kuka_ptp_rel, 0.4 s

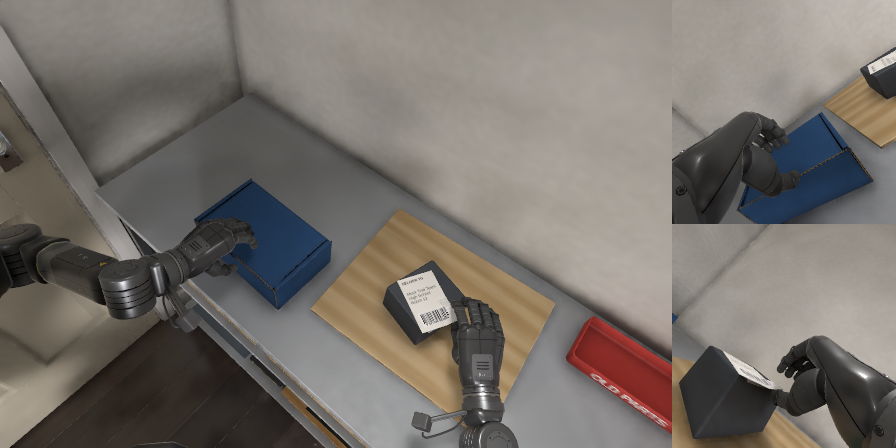R joints 57 26 -14 36 129 -53 -99, 733 -292 101, 67 55 -50, 39 31 87, 24, tips 15 27 124, 21 66 125, 4 67 125, -12 67 121, -27 69 109. L joints 59 31 -61 120 1 -86 65, 549 82 133, 51 -1 -86, -86 2 -51, 42, tips 15 -19 124, 21 -75 125, 4 -75 125, -12 -76 121, -28 -77 110. Torso joints 236. Base. Camera 311 -314 856, 46 35 -81, 65 -76 4

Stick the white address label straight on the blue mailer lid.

R: PTP_REL {A1 -0.71, A2 0.42, A3 -0.46, A4 3.64, A5 -0.88, A6 2.04, A7 2.67}
R: GRIP(23.9)
L: GRIP(41.1)
